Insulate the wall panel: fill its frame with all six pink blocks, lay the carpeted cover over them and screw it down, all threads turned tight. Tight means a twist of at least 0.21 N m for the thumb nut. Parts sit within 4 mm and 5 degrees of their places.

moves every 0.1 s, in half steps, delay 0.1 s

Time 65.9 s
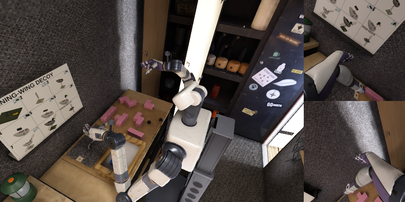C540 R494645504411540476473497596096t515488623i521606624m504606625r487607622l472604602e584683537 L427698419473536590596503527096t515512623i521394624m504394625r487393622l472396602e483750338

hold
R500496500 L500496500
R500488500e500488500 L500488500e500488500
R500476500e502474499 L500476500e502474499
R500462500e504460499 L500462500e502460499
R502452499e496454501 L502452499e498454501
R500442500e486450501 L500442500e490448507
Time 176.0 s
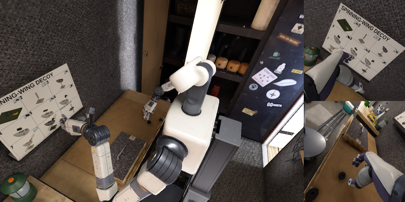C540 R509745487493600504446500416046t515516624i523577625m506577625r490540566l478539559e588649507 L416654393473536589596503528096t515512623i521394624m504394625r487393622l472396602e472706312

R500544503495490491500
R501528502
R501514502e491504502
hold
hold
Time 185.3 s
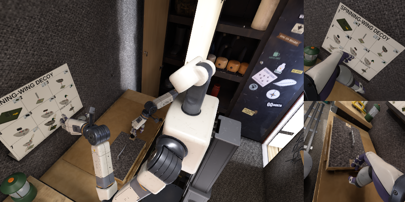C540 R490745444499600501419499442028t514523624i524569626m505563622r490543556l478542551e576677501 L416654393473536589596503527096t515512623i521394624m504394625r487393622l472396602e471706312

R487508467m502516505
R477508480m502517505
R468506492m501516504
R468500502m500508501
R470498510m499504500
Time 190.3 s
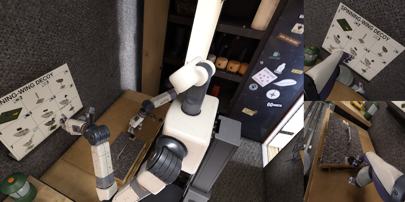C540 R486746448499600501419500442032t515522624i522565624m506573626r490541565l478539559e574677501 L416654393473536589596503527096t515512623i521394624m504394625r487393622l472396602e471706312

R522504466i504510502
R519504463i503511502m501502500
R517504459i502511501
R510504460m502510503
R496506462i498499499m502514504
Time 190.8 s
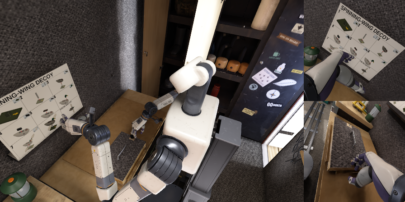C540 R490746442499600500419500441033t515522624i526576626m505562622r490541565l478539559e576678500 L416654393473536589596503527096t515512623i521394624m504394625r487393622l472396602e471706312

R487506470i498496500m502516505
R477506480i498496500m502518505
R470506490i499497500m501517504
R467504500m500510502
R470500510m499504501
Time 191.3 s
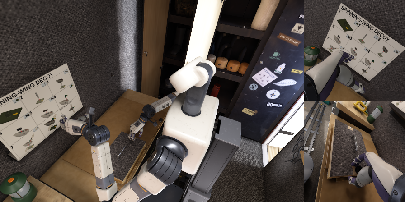C540 R487747437500600500419500441040t515522624i524573625m508580627r490541565l478539559e573683497 L416654393473536589596503528096t515512623i521394624m504394625r487393622l472396602e471706312

R477500515m498494499
R481500522m499491498
R483500523m499492498r500500501
R484500528m500494498
R486502531m499494499
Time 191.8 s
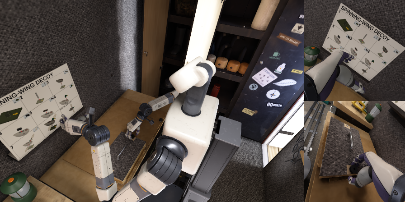C540 R481747440500600500420500441038t515521624i525575626m507575626r490541566l478539559e569683498 L416654393473536590596503528096t515512623i521394624m504394625r487393622l472396602e471706312

R491502535
R503502533i498494499m500500501
R510502530i498492499m500501500
R510502523i499491499
R505502514i500491499
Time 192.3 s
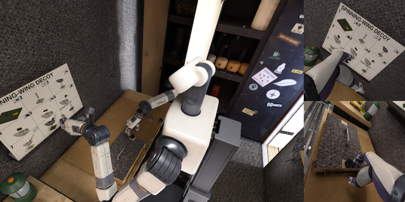C540 R480747447500600500419500441037t515521624i523576626m506572625r490541566l478539559e570680499 L416654393473536590596503527096t515512623i521394624m504394625r487393622l472396602e471706312

R502500506i500492499
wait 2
Ri501500499
Ri501501500
R503500498i501502500
R506500495i501503501
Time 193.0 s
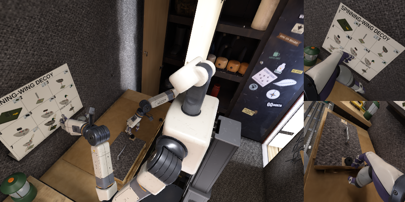C540 R481747449500600500419500441033t515522624i523568624m506572625r490541566l478539559e570679500 L416654393473536589596503527096t515512623i521394624m504394625r487393622l472396602e471706312

R512500493i501503501
R518500494i501504501
R525502490
R531502484499498498500i502502500
R532502476
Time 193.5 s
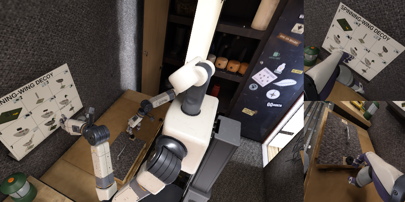C540 R483746449499600501419500442035t515522624i521572625m506572625r490541566l478539559e572678500 L416654393473536589596503527096t515512623i521394624m504394625r487393622l472396602e471706312

R532502466i504503500
R526504462
R519504465i504511502
R516504462i503512502m501505501
R512506460i502511502m502510503
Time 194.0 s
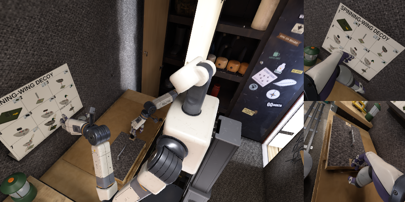C540 R489746444499600500419500442029t515522624i525570625m505563622r490541566l478539559e576678500 L416654393473536589596503527096t515512623i521394624m504394625r487393622l472396602e471706312

R509506465i500504501m502515505
R512506476i498497500m502517506
R510508480i498495500m502518506
R496506475i498496499m502516504
R476502473m500506501
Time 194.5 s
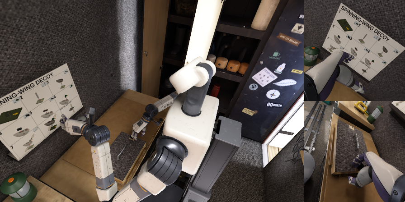C540 R492747438500600500419500441039t515522624i524573626m507578627r490541566l478539559e577680499 L416654393473536589596503528096t515512623i521394624m504394625r487393622l472396602e471706312

R465500477m499495499
R458500492m499492498
R456500509m499493498
R460500523
R471500525
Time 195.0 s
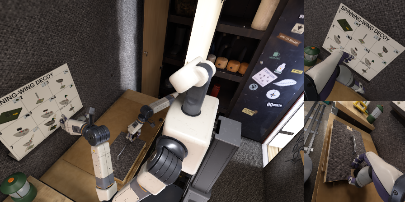C540 R483747435500600500420500441036t515521624i523572625m506573625r490541566l478539559e570686496 L416654393473536589596503528096t515512623i521394624m504394625r487393622l472396602e471706312

R485500519500482500500
R495500509500450500500
R498500504500422500500
R498500501500410500500
R499500498498426501500
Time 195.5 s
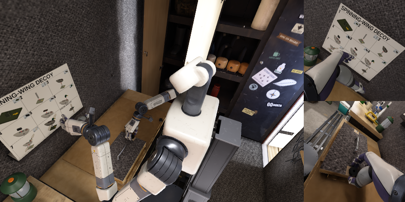C540 R480747439501600501445501417036t515521624i523572625m506572625r490541566l478539559e562682498 L416654393473536589596503528096t515512623i521394624m504394625r487393622l472396602e471706312

R499498498498458501500
hold
hold
hold
R500500500499508498500t500503500i500496500m500495500
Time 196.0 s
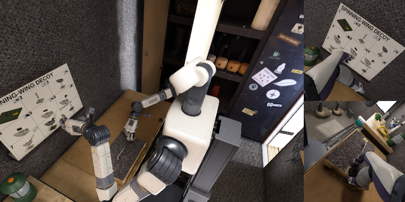C540 R480747439500600500468500405036t515521624i523572625m506572625r490541566l478539559e555681498 L416654393473536590596503527096t515512623i521394624m504394625r487393622l472396602e471706312

R500500500499516498500
R500500500500520500500t500503500i500496500m500495500
R502500499500522500500t500503500i500496500m500495500
R502502499500524500500t500503500i500496500m500495500
R500502500500530500500t500499500i500496500m500501500
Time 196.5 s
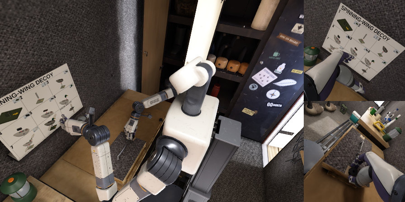C540 R480747438500600500456500410027t515524624i523567625m506566626r490541566l478539559e558681499 L416654393473536590596503527096t515512623i521394624m504394625r487393622l472396602e471706312

R500502500500556500500i500496500m500501499e549530482
R500500500500584500500t502510498i500497499m500494498r500500499e580566453
R503500500500604500500t502521495i499493498m500489497r500500497l500500497e587582433
R500500503501610502500t503529491i498490496m499486495l501500497
R500500503501600502500t503526491i498489496m499484493r500500497
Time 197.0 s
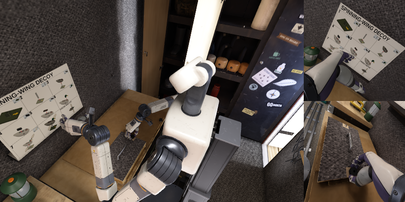C540 R480747438501600499413500451022t514528624i524564625m507567626r490541564l478539558e571691492 L416654393473536590596503527096t515512623i521394624m504394625r487393622l472396602e471706312

R498498504501584502500t504526491i498488496m499482493r500500497l501501498
R499498506502574499500l501500498
R499500506502568499500r500500497l500500498
R499500506502556499500t507526491l500500498
R501500504503540500500t508526491m498481492r500500497l500500498
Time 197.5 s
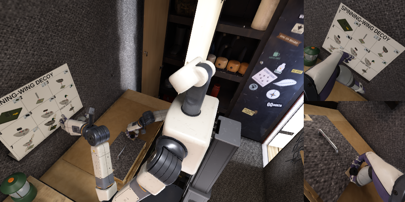C540 R480747438500600499401500514021t511528624i524562624m507567626r490540560l479540554e579706473 L416654393473536590596503527096t515512623i521394624m504394625r487393622l472396602e471706312

R501500504503528500500
R501500502500488500500t510526491r499501498l500501498
hold
Rt511526491i498491497r500501499
hold
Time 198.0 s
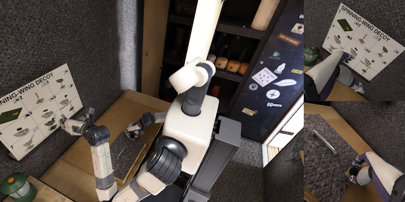C540 R480747438500600499402500519021t512528624i524562625m506566626r490541557l478541552e579709469 L416654393473536590596503527096t515512623i521394624m504394625r487393622l472396602e471706312

Rr500501499l500501499
R501500502500506500500
R501500502502516499500
R501500502502520499500
Rt511527491r500501499
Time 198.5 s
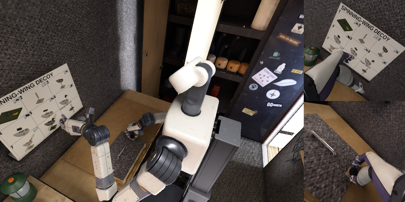C540 R480747438500600499403500525021t511528624i523562625m506567626r490542556l478542551e579709468 L416654393473536590596503527096t515512623i521394624m504394625r487393622l472396602e471706312

R501500502502506499500
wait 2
Rt510520494i499492498m499485494
R501498502t503507498i499497499m500495498
Rt500499500i500501500m500501500
R501494502t500497500i500503500m500503500
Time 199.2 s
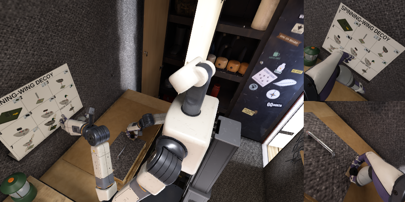C540 R480747438500600500404500529023t511527624i524563625m506568626r490543555l478542551e579711466 L416654393473536590596503527096t515512623i521394624m504394625r487393622l472396602e471706312

R502476503502498503500t500495500i500505500m500504500
R509460508502498506500t502488500i500513500m500511499r500498504l500498504
R534464534504496515500t503491500i499514500m500508499r500499503l500499503
R559478560506492521500i500508500m500504499r500498507l501498505
R578492579511490524500t502499500r500499504
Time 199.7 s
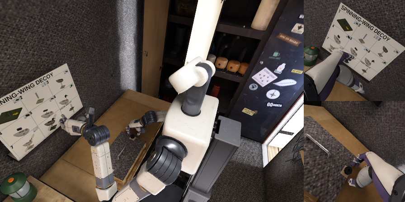C540 R483741442494600502404494527046t513517624i524578625m506578625r490541559l478540554e582709468 L416654393473536590596503527096t515512623i521394624m504394625r487393622l472396602e471706312

R583496582513488523500i500499500l500500502e622382567
R582500581516488521500r500500502l500500502e609374557
R578502579519486515500
R578502579521484504500r500500502
R578502581519484495500r500500502l500500502
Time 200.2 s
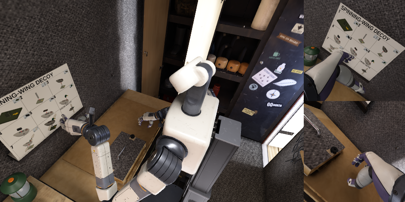C540 R502740462477596513404475515047t515516624i524578625m506578625r490540564l478539558e610682483 L416654393473536590596503527096t515512623i521394624m504394625r487393622l472396602e471706312

R575502581513484487500
R568502576507486482500e509384538
R556504563500490480500e510416520
R545506551497492482500e529466485
R540508545495494486500l501500500e546506457
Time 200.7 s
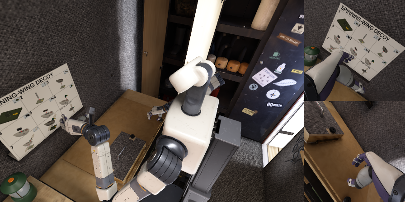C540 R519741480486598517401486502047t515516624i524578625m506578625r490540566l478539559e616654492 L416654393473536590596503527096t515512623i521394624m504394625r487393622l472396602e471706312

R539508544494496489500e551520448
R540520545491494489500e535520460
R543534550487492487500e514510482
R543546553484492489500e495500504
R537550545483494491500e478490524
